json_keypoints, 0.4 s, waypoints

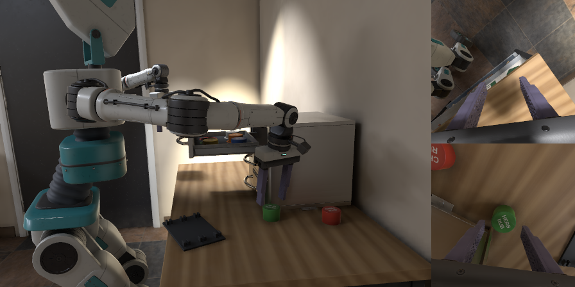R 536 -317 67, -3 21 -98, -99 -15 0, 70. L 330 329 210, 0 0 -100, 70 72 0, 64. Base. Camera 110 -1110 417, 30 93 -20, 95 -31 -4
{"right": {"points": [539.9, -342.0, 184.6, 580.4, -310.5, 67.2, 491.8, -324.2, 67.2]}, "left": {"points": [329.8, 329.1, 329.9, 359.2, 358.9, 209.9, 301.0, 298.8, 209.9]}, "base": [0.0, 0.0, 0.000]}

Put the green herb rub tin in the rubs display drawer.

{"right": {"points": [540.3, -342.8, 151.5, 568.4, -312.9, 34.0, 503.6, -323.6, 34.2]}}
